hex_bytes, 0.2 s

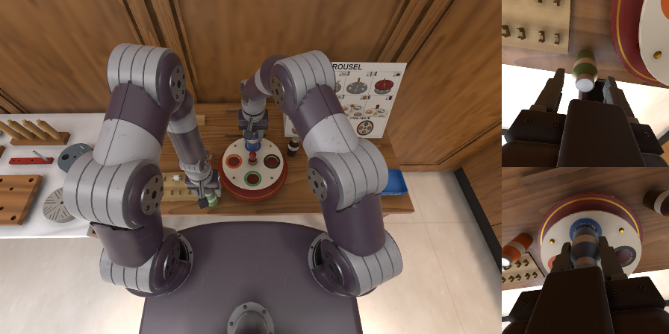R 8 693 488, 0 100 1, 100 0 1, 41. L -144 739 294, 0 100 -1, 100 0 0, 62. Base. Head 0 62. Camera 840, 0 88 47, 100 0 0

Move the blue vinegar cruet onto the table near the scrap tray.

7FA8575D18008008009FF8128225FE80080080056A800800800800800
